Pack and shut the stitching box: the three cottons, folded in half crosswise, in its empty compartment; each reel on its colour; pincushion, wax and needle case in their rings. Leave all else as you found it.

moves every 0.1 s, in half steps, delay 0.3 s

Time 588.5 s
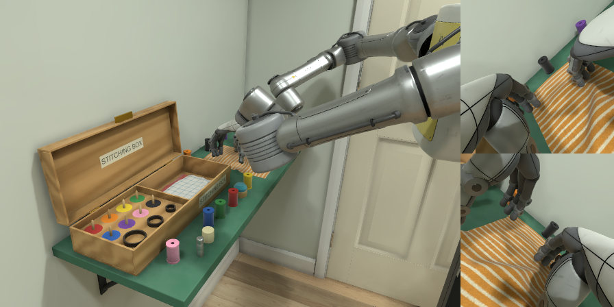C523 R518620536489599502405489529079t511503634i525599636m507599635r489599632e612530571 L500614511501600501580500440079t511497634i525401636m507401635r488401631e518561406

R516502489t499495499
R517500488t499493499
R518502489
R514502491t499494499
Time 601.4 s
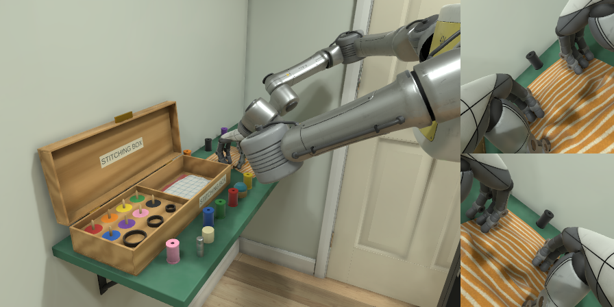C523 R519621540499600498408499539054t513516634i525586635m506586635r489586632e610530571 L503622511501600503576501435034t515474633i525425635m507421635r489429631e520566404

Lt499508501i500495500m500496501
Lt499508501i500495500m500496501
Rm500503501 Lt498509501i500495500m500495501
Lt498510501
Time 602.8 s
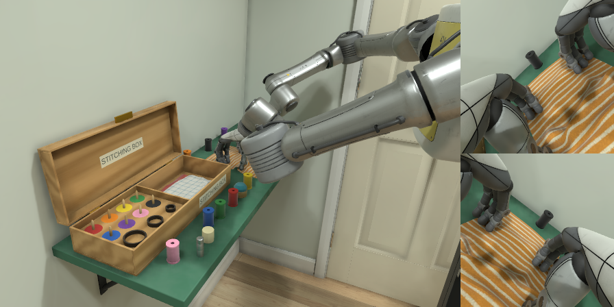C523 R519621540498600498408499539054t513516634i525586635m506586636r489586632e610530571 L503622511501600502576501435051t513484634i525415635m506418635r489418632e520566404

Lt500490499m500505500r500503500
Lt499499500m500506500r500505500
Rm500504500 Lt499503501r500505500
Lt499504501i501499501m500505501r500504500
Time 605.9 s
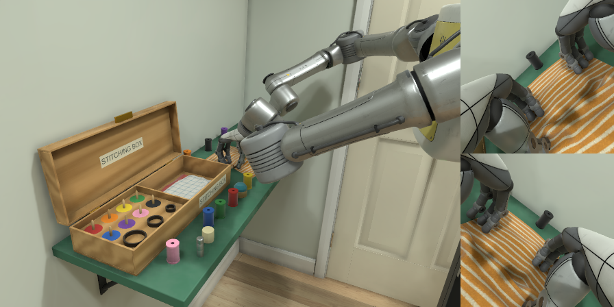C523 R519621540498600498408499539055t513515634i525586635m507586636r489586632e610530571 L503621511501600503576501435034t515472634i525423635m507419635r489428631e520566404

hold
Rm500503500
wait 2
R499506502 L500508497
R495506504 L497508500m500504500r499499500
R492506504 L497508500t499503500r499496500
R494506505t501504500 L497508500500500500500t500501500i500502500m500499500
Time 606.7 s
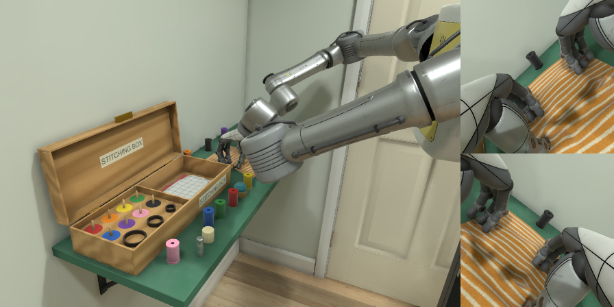C523 R519621540498600498408499539055t513515634i525586635m507586635r489586632e610530571 L503621512501600503576501435034t515472634i525423635m507420635r489428631e520566404

R494506505 L496508499t500495500m500501500r500501500
R494506505 L496508499t501487498i499506499m500503500
R494506505t501507500 L494508501t502478494i499510497m500505498
R492506504t501508500 Lt503472492i499512497m500507498r500502500
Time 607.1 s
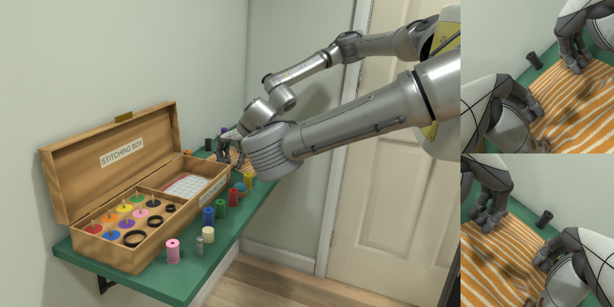C523 R518621541499600498408500539057t512512634i525586635m507585635r489586632e609530570 L503621512501600503576501435035t514475634i525425635m506422635r488425632e520566405

R492506504 L494506501t501481494i499509498m500507499r500502500
R495506504t502510500m500505502 Lt499492497i500505499r500503500
R495506504502500504500t502511500 L497504498t499494498i500506499m500506500r500503500
R493506502m500506502 L496504499t499493498m499506500r500503500
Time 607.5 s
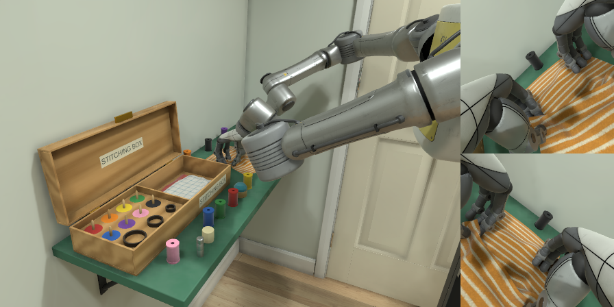C523 R516622542499600498408500539058t512511634i525586635m507585635r489586632e608530570 L502622513501600503576501435003t519451628i524436633m507427633r488429631e520565405

Rt502512499 Lt499494498i499506498r500503500
L500504497t499496499i499506498r500503500
Rt502513499m500506501 Lt498501501i499503499m500503500r500503500
Lt498505502i500501500m500501500
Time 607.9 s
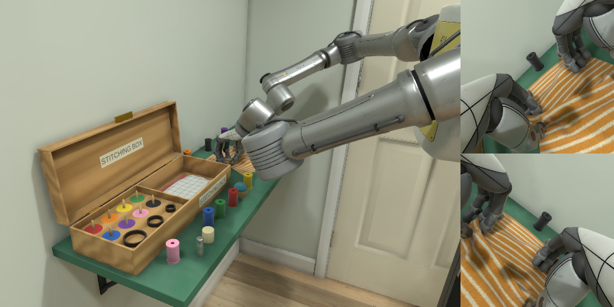C523 R516621542498600498408499539057t512512634i525586635m507585636r489586632e608530570 L501622513501600503576501435001t519451629i524436634m506430634r488432631e521565406

Lt498507503i500500501m500501501
Lt498507502i500498501m500500501
Lt498506502
Li501497501r500501500
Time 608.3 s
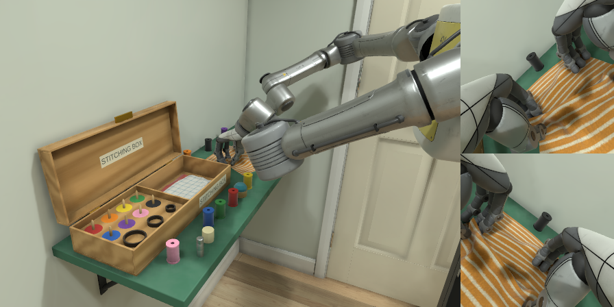C523 R516621542498600498408499539055t513515634i525586635m507586636r489586632e608530570 L501622513501600503576501435005t518455631i524437634m506431634r488435631e521565406

Lt499499500i501500500m500502500
R501504498500500500500 Lt500493498i500504499m500503500
R502504497 L500504497t501486495i499508498m500505499
R502504497 Lt501485494i499508497m500506499
Rt501503499 Lt500488495m500506499r500501500
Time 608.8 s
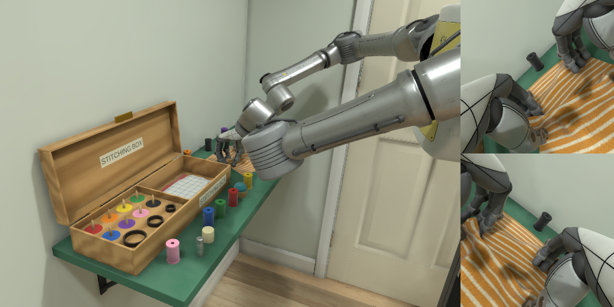C523 R516621542498600498408499539051t513519634i525586635m507587636r489586632e608530570 L501622513501600503576501435008t517458632i525437634m507431634r488436631e521565406

R502504497t500502500 Lt500488495i499507497
R502504497t500499500m499504501 Lt500489495
Rt500497500 Lt500489495
R504504498t499496500 Lt500489495
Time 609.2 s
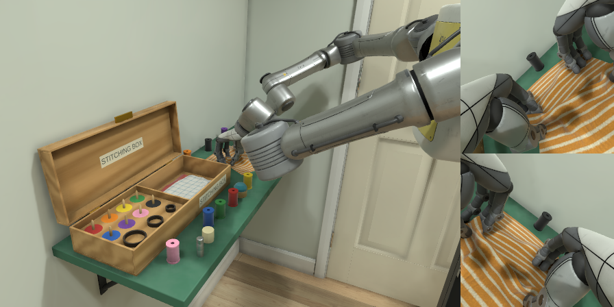C523 R516621542498600499408499539047t514523633i525586635m507587635r489586632e608530570 L501622513501600503576501435001t518453631i525438634m507433634r488437631e520565406

R505504496t499495500 Lt500489495
R505504496500500500500t499494500m500503500 Lt500489495i499509497m499505499r500501500
Rt499494501m500502500 Lt500489495
R504504498t499494501m500501500 Lt500489495
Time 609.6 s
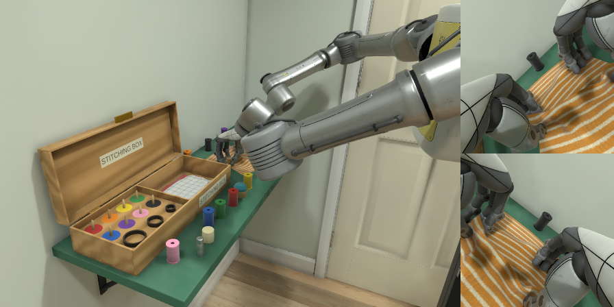C523 R516621542498600499408498539050t514521633i525586635m506588636r489586632e608530570 L501622513501600503576501435001t518453631i525437634m507433634r488437631e520565406

Rt499493501m501500501 Lt500489496i498509497
Rt499492501 Lt500489496
Rt498491501m501499501 Lt500489495m500505499
R504504498t498491500m500499500 Lt500488495i498510497r500501500
Rm500498500 Lt500488495
Rt499492500 Lt500488495m500505499
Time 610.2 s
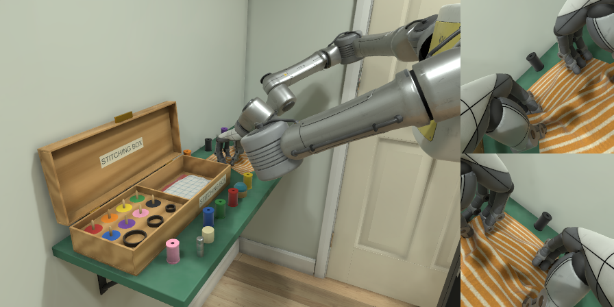C523 R516621542498600499408498539053t513518634i525586635m507589636r489586632e609530570 L501622513501600503576501435000t518452631i525437634m506434634r488438631e520565405

Lt500487495m500504499
Rm500497499 Lt500487495i499511496r500501500
Lt501487494
Rt499496500 Lt501487494
L500504497500500500500t501487494
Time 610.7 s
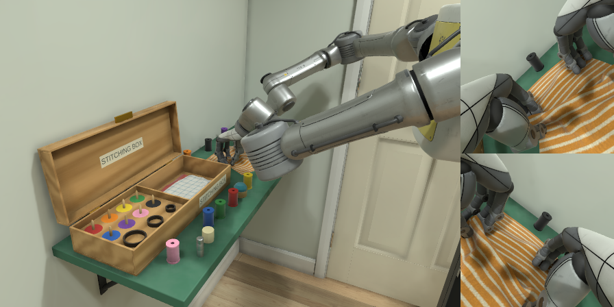C523 R516621542497600499408498539057t513514634i525586635m507588636r489586632e609530570 L501622513501600503576501435000t518452631i524437635m506438633r488439631e520565405

Rt499497500 Lt501487494
Rt499497501m500501501 Lt501487494
Lt501487494
Ri500501500m500501500r500501500 Lt501487494
Rt499494500i500502500m500502500r500503500 Lt501487494
R502502497 Lt501487495
R504502495500500500500 Lt501487495
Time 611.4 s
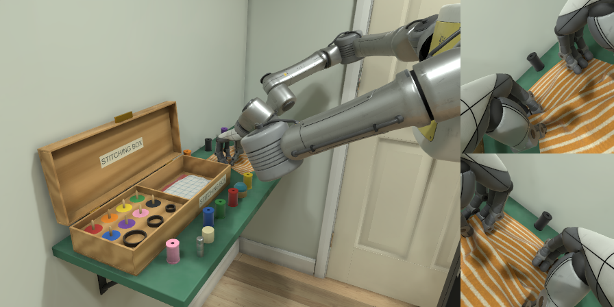C523 R517621542498600498408499539055t513515635i525586635m507586636r489587632e608530570 L501622513501600503576502435000t518452631i525437635m506438633r489440631e520565405

Rt499495500i500499500m500499500r500499500 Lt501487494
Rt500499500r500496500 Lt501487494m500503499r500501500
Rt501511499i500494500m500496500r500494500 Lt501487494
Rt501521497i499489499m500494499 Lt501487494
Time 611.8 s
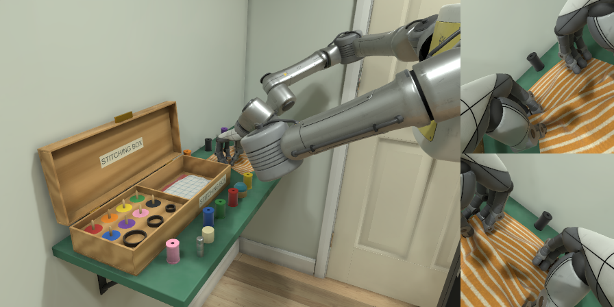C523 R517621541498600498408499539059t512513635i525588635m506588636r489589632e608530570 L501622513501600503576502435000t518452631i525437635m506438633r489440631e520565405

R501504498t502528494i499486498m500491498r500496500 Lt501487494
Rt502523495i499487498m500489498r500494500 Lt501487494
Rt499508498i500493499m500491499r500492500 Lt501487494
Rt498497502i500498500m500493500r500492500 Lt501487494
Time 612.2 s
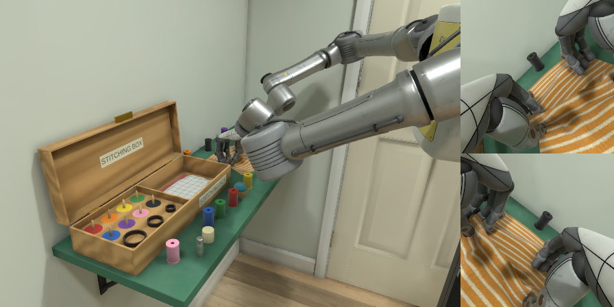C523 R517622541498600498408499539032t516532632i524576634m507583635r489583632e608530570 L501622513501600503576502435000t518452631i525437634m506438633r489441631e520565405

Rt498493503i501501501r500493500 Lt501487494
Rt498493502i501502501m500497501r500497500 Lt501487494
Rt498491502i501505501m500501501r500503500 Lt501487494
Rt498488502i500508501m500504501r500508500 Lt501487495
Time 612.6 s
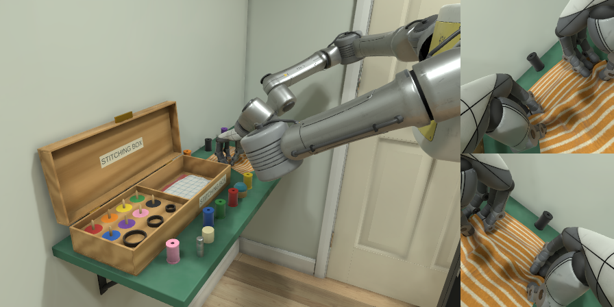C523 R517622541498600498408499539020t516537632i524570634m507576634r489573632e608530570 L501622513501600503576502435000t518452631i525437634m506438633r489441631e520565405

Rt498489502i500508501r500508500 Lt501487495
Rt498488502m500505501 Lt501487494
Rt498488501 Lt501487494i498511496
Rt498487500m500503500 Lt501487494
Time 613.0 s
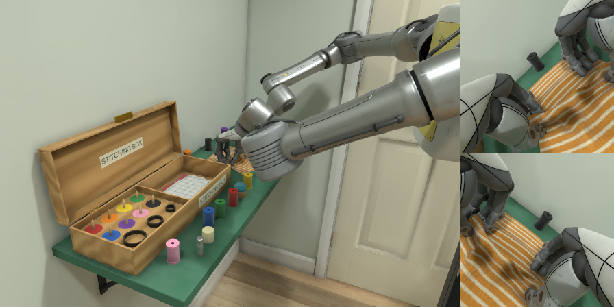C523 R517622541498600498408499539032t515530633i525578635m507578635r489579632e608530570 L501622513501600503576502435000t518452631i525437634m506438634r489441631e520565405

Rt498487500 Lt501487494
Lt501487494
Rt499492501m500502501r500499499 Lt501487494
Rt500502501i500497500m500498501r500497499 Lt501487494
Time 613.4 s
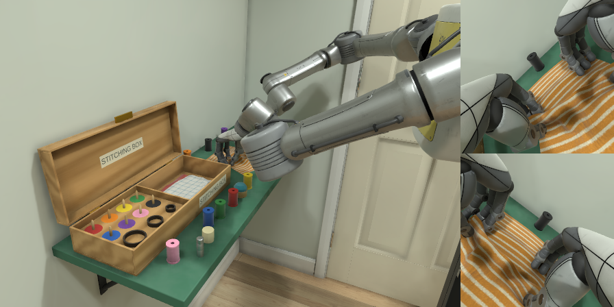C523 R517621541498600498408499539042t514521633i525580635m507581635r489581632e608530570 L501622513501600503576502435000t518452631i526437634m506438634r489441631e520565405

Rt500506500m500499500r500495500 Lt501487494
Rt501516497i499491498m500496499r500495500 Lt501487495
Rt502526494i499486497m500492498r500496500 Lt501487495
R500502500t502526493i499488497m500492498r500497500 Lt501487494
Rt500515496i499491498m499491499r500496500 Lt501487494
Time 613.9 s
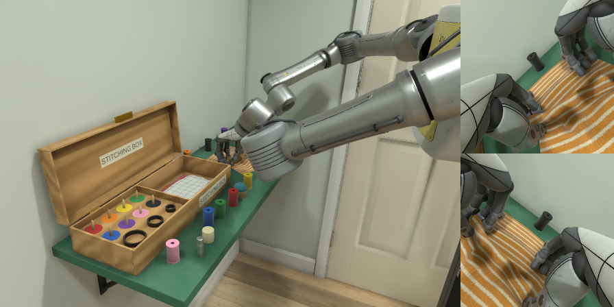C523 R517621541498600498408499539041t514521634i525577635m507580635r489577631e609530570 L501622513501600503576502435000t518452631i526437634m506438634r489441631e520565405

R501500498t499507498i500494499m499492499r500495500 Lt501487494
Rt498504500r500494500 Lt501487494
Rt498500501i500497500m500495500r500495500 Lt501487494
Rt498496502i500499501m500497501r500496500 Lt501487494
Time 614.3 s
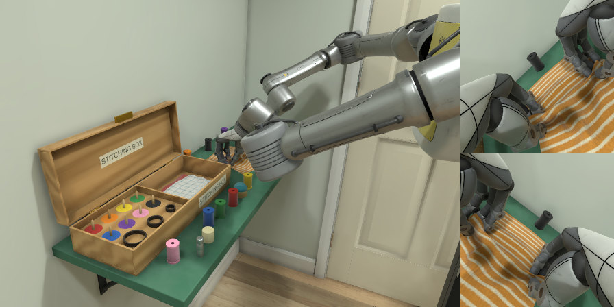C523 R517622542498600498408499539003t519547628i523563632m506571634r489572631e608530570 L501622513501600503576502435000t518452631i526438634m506438634r489441631e520565405

Rt498494503i500500501r500496500 Lt501487494
Rt498493503i500501501 Lt501487494
Rt498494502r500497500 Lt501487494
Rt499495502i501502501r500497500 Lt501487494
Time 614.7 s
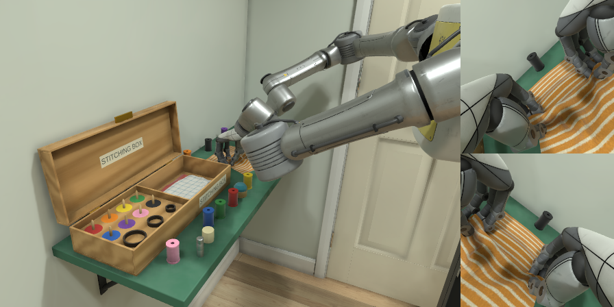C523 R516622542498600498408499539003t518545630i524562633m506568634r489566631e608530570 L501622513501600503576502435000t518452631i526438634m506438634r489441631e520565405

Lt501487494
Rt499497501m500499501 Lt501487494
Lt501487495
Lt501487495
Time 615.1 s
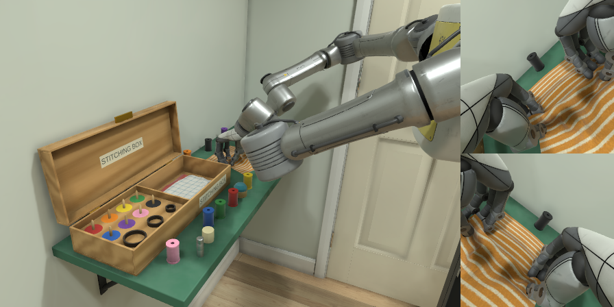C523 R516622542498600498408499539011t517538633i525564635m506567635r489562632e608530570 L501622513501600503576502435000t518452631i526438634m506438634r489441631e520565405

Ri500501500r500501500 Lt501488495
Rt500499501i500500501m500498500r500503500 Lt500488495
Ri500501500m501500500r500501500 Lt500488495
Rt500507498i499496499m500498499r500498500 Lt500489496i498510497
Rt501514495i499491497m500495498r500497500 Lt500489496
Rt501518494i499490497m500494498 Lt500489496
Rt500512496 Lt500488495
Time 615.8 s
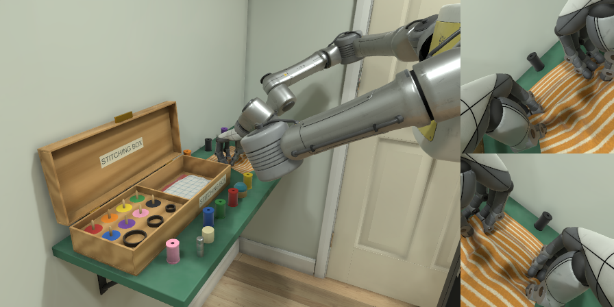C523 R517621542498600498408499539011t516538634i525564635m507567635r489563631e609530570 L501622513501600503576502435000t518452631i526437635m506438634r489441631e520565405

R501502498t500510496r500499500 Lt501488495i498510496
Rt500510496m499495499 Lt501488495
Rt500511496i498493498r500499500 Lt500488495
Rt500511496r500499500 Lt500488495
Rt500511495i499492497m500495498r500498500 Lt500488495
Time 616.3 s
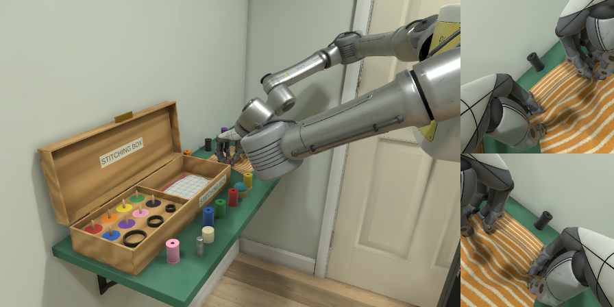C523 R516622542498600498408499539000t518546632i524560634m506564634r489560632e608530570 L501622513501600503576502435000t518452632i525438635m506438634r489441631e520565405

R503502500t500512496i499491497 Lt500488495
Rt500512496 Lt500488495
Rt501512496m500495499 Lt500488495
Rt501512495m500494499 Lt500488495
R503500500t501513495m500494498r500499500 L501500496t500488495
R503496500t501513495 L501496496t500488495
R501490498t501513495i499490497r500499500 L500490497t500489495
R501484498t501513495i499490496m499494498 L500484497t500489495
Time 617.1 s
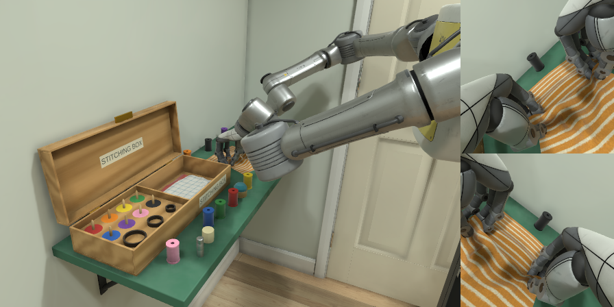C523 R516621542498600498408499539000t518546632i524560635m507563635r489558632e609530570 L501622513501600503576502435000t518452632i526437635m506438634r489441631e520565405

R502478497t501513494r500499500 L502478497t500489495
R502476497t501514495i498490496 L502476497t500489495
R501476498t501513495 L502476497t500489495
R501476498t501513495 L500478497t500488496
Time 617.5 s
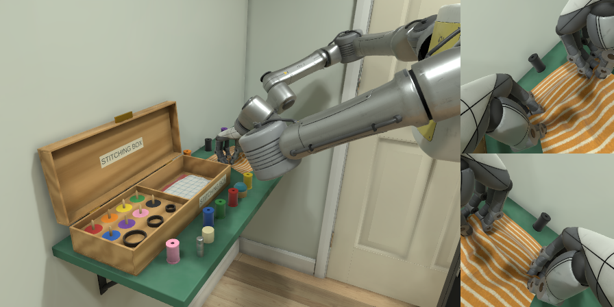C523 R517619542498600498408499539000t518546632i525560635m506560634r489557632e609528571 L501619513501600503576501435000t518452632i526437635m506438634r489441631e520564405

R501478498t501513494r500499500 L500478497t500488496
R501478498t501513494 L500478497t500488495
R501480498t501513494 L501480496t500489495i498511496m500503499r500501500e492486504
R501484498t501513494 L502484497t500489495
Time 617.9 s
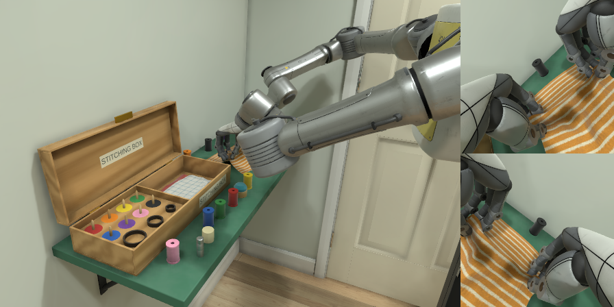C523 R517614542498600498408499539000t518547632i525560635m506560634r489556632e610525571 L501615513501600503576501435000t518452632i526437635m506438634r489441631e518563405

R502488497t501514495 L501488498t500489495
R502492497t501514495m500496499 L501492498t500489495
R500494497t501514495 Lt500488495
Rt501514494i498489496 Lt500488495
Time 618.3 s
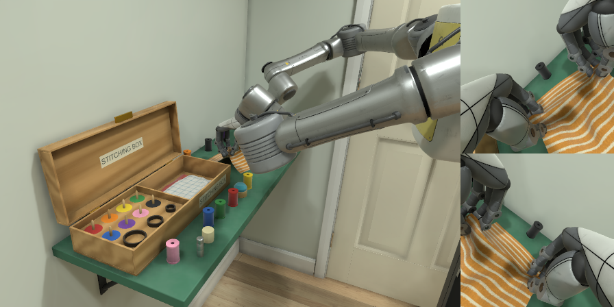C523 R517611542498600498408499539000t518546632i525560635m506560634r489556632e611523572 L501612513501600503576501435000t518452632i526437635m506438634r489442631e517561405

Rt501514494r500499500 Lt500488495
Rt501514494 Lt500488495
Rt501514494 Lt500488495
R502496497t501514494m500495498 L501496498t500488495
R502490497t501514494 L502488497t500488495
R501480498500498500500t501514494 L502478497500498500500t500488495
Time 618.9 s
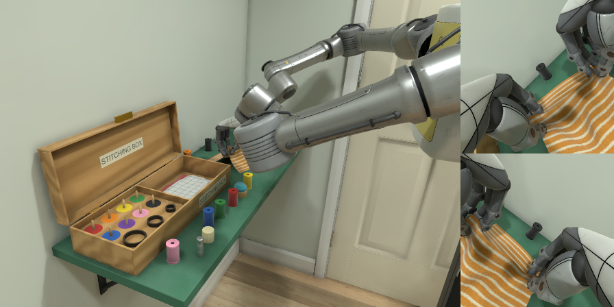C523 R517611542498600498408499539000t518547633i525560635m506560635r489555632e611523572 L501611513501600503576501435000t518452632i526437635m506438634r489442631e517561405

R501468498500496500500t501514494i497489496 L501468496t500488495
R501456496500494500500t501514494 L501458496498496499500t500488495
R499448494501494498500t501515494 L501448496t500488495
R499442494501494498500t501515494 L501442496498496499500t500488495
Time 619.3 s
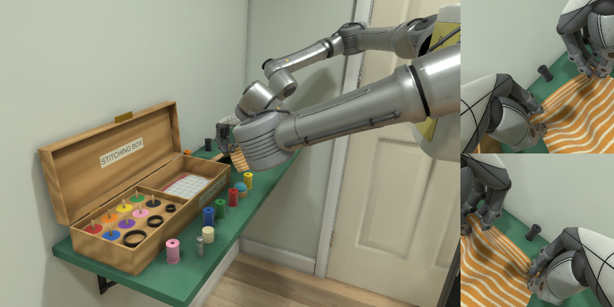C523 R517607542498600498407499538000t518547633i525560635m506559635r489555632e612521572 L501607513501600503577501436000t518452632i526437635m506438634r489442631e516559405

R498442493501494498500t501515494i498488496 L499444492t500488495e486468505
R496442489500494500500t501515494 L498444489497496500500t500488495
R491444486500494500500t501515494 L495444484t500488495
R489446482500492500500t501516494r500499500 L495444481500498500500t500488495
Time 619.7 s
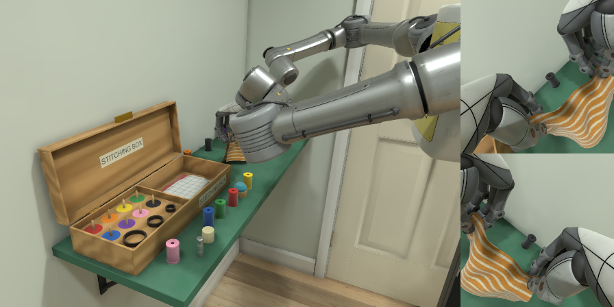C523 R516596541499600499406499533000t518546633i524560636m506559635r489555632e613515572 L501596512502600502578500438000t518452632i526437635m506438634r489442631e514554405

R488448476t501516493 L493448477500498500500t500488495
R488450473498494499500t501516493i498488495 L488450473t500488495
R485450471500494500500t501516493m500495498 L489450472500498500500t500488495
R483456469500494500500t501516493 L489454469t500488495e483476482
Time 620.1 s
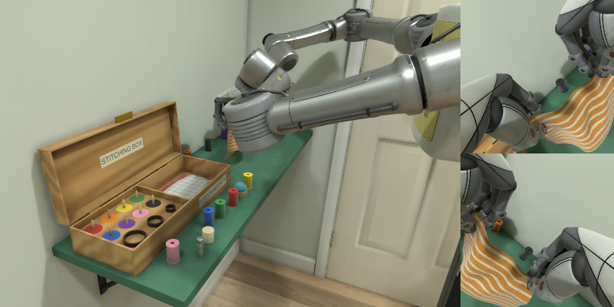C523 R514585538499600499404499529000t518546633i524559636m506559635r489554632e612510572 L499585508501600501580500440000t518452632i526437635m506438634r489442631e510549403

R482464464t501516493 L485464463t500488495e483478477
R480472460500498500500t501516494 L482472461498498499500t500488495
R478480453500498500500t501516494 L480478457t500488495
R476488452t501516494 L478486453t500488495
